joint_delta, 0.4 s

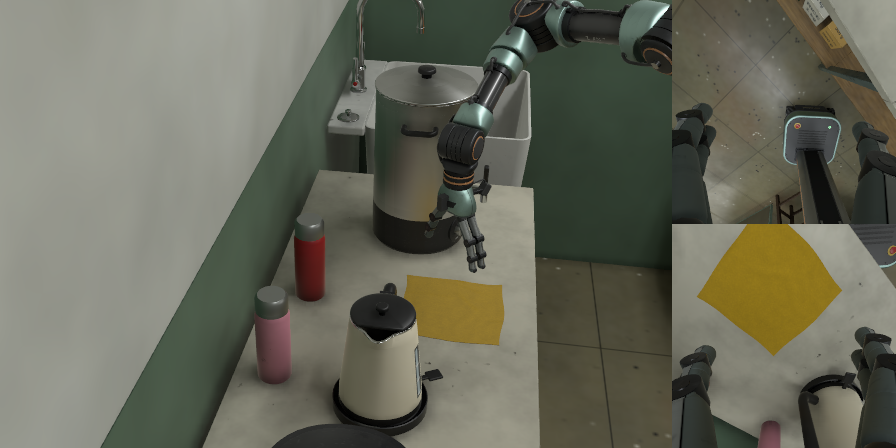R joints -36 82 109 70 -59 -68, 327 -483 191, 0 0 -100, 0 100 0, 126, tips 0 -75 146, 12 74 147, -12 74 147. L joints 24 0 81 0 -105 90, 545 237 191, 0 0 -100, 0 -100 0, 126, tips 0 75 145, 12 -74 147, -12 -74 147. Torso joints 903. Camera 1380 612 1161, -49 -70 -52, -82 57 0

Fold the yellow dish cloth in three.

R540405512428429490484t500512500i500488500m500488500 L500499500499499500500
